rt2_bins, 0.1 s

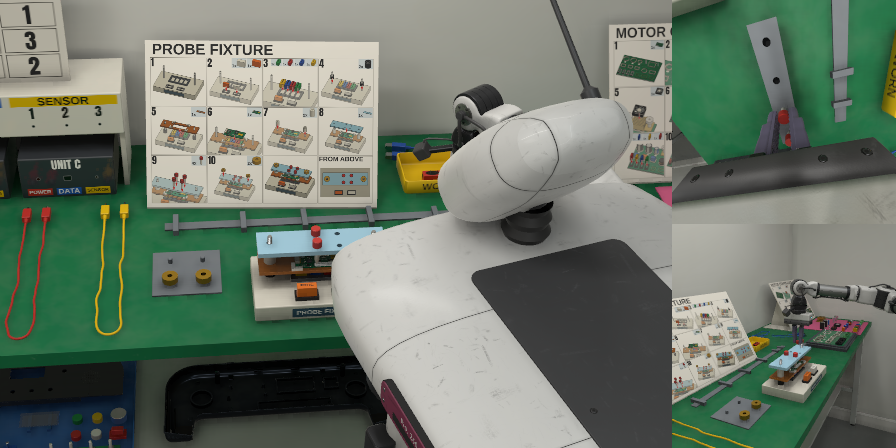R 719 -254 60, 0 0 -100, 97 -26 0, 15. Camera -642 568 1205, 74 -32 -60, -37 -93 3

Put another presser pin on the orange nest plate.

0 128 128 133 128 128 128 229
